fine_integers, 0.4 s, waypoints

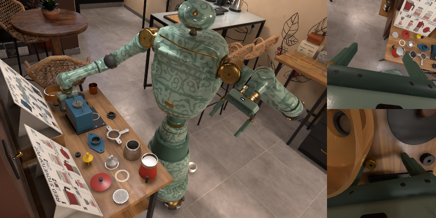R 373 -576 18, 0 0 -100, -97 23 0, 92. L 378 342 464, 62 -22 -75, -29 -96 4, 110. Base. Camera 1052 425 1005, -69 -35 -63, -54 83 14
37283,-57628,1782,19496,-24575,33,9223,37750,34246,46353,27859,-3937,10355,11000,0,0,0

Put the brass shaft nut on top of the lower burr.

37306,-57627,1745,19491,-24572,62,5223,37765,34266,46340,27860,-3936,10351,11000,-2,1,-1
